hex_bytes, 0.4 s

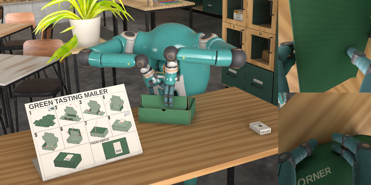R 89 766 2021, 46 89 7, 85 -42 -31, 26, tips 0 -22 145, 12 21 147, -12 21 147. L 113 720 1880, -4 99 13, 25 -11 96, 85, tips 0 53 145, 12 -49 146, -12 -50 146. Base. Camera 1608, -2 34 94, 100 5 0

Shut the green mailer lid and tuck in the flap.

800800800800800800CA18008008008008008008008008008017EE7EB8338058055468008638088007AC80C8007AC80B800800800
